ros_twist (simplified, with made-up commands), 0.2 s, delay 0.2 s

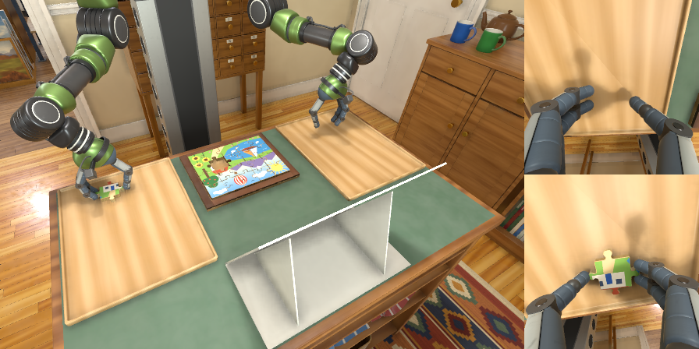R 391 -362 24, 0 -1 -100, -13 -99 1, 62, tips 0 -39 145, 12 39 146, -12 40 147. L 444 299 67, 0 0 -100, -15 -99 0, 50, tips 0 34 145, 12 -33 147, -12 -33 147. Base. Camera 1061 -284 585, -64 36 -68, 48 88 2

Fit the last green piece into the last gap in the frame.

right_twist: {linear: {x: -0.002, y: -0.003, z: 0.024}, angular: {x: 0.00, y: 0.00, z: 0.00}}
right_gripper: {position: 0.047}
right_thumb: {thumb_x: 0.000, thumb_y: 0.000, thumb_z: 0.000}
right_index: {index_x: 0.000, index_y: 0.000, index_z: 0.000}
right_middle: {middle_x: 0.000, middle_y: 0.000, middle_z: 0.000}
left_twist: {linear: {x: 0.000, y: 0.000, z: 0.000}, angular: {x: 0.00, y: 0.00, z: 0.00}}
left_gripper: {position: 0.050}
left_thumb: {thumb_x: 0.000, thumb_y: 0.000, thumb_z: 0.000}
left_index: {index_x: 0.000, index_y: 0.000, index_z: 0.000}
left_middle: {middle_x: 0.000, middle_y: 0.000, middle_z: 0.000}
cmd_vel: {linear: {x: 0.000, y: 0.000}, angular: {z: 0.00}}
